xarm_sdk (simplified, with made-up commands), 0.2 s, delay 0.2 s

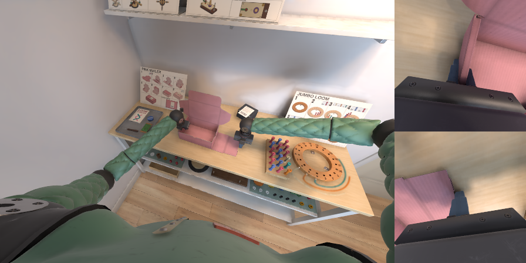R 688 -213 13, -2 -5 -100, -25 -97 6, 0. L 788 197 25, 39 -10 -91, -24 -97 0, 9. Head 8 50. Camera 137 9 800, 63 9 -77, 14 -99 0
right.set_servo_cartesian([687.7, -212.9, 12.7, 176.8, 0.3, -14.8])
right.set_gripper_position(0)
left.set_servo_cartesian([788.2, 196.5, 24.9, 179.9, -23.8, -13.6])
left.set_gripper_position(72)
head.move(7.9, 50.3)

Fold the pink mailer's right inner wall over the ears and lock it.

right.set_servo_cartesian([690.2, -204.4, 28.4, 177.5, -0.9, -14.7])
right.set_gripper_position(1)
left.set_servo_cartesian([788.5, 195.3, 17.4, 179.7, -25.2, -12.9])
left.set_gripper_position(60)
